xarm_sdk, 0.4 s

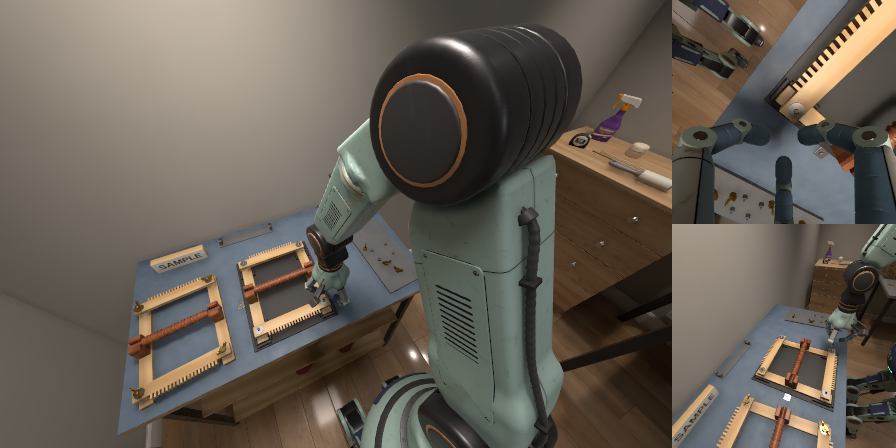R 329 60 82, 0 0 -100, 98 20 0, 32, tips 0 -24 133, 21 12 133, -21 12 133. Base. Camera 43 177 710, 61 -28 -74, -42 -91 0
arm.set_servo_cartesian([329.0, 60.0, 82.0, -179.8, -0.1, 101.8])
arm.set_gripper_position(191)
arm.move_thumb(0.0, -23.9, 132.7)
arm.move_index(20.8, 11.9, 132.6)
arm.move_middle(-20.9, 11.8, 132.8)
base.move(0.0, 0.0, 0.0)

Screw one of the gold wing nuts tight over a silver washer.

arm.set_servo_cartesian([331.7, -26.5, 85.7, -179.9, -0.2, 141.2])
arm.move_index(21.0, 12.0, 132.7)
arm.move_middle(-21.1, 11.9, 132.8)
base.move(0.0, 0.1, 0.0)
